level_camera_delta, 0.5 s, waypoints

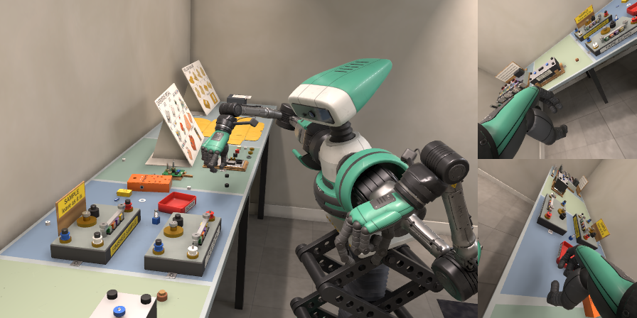R -45 568 1508, 0 100 -1, -45 -1 -89, 15, tips 17 26 107, 17 68 108, 7 44 74, -10 40 66, -21 39 60. L 247 437 753, -1 100 0, 100 1 1, 32, tips 15 -23 124, 24 -70 126, 6 -70 125, -10 -41 66, -21 -39 60. Base. Camera 663, 2 33 95, 100 -5 0

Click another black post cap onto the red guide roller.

R528546597500499499501t500500500i500500500m500500500r500502499l500500500 L500500501500500500499t500500500i500500500m500500500r500500500l501500499 B500500500
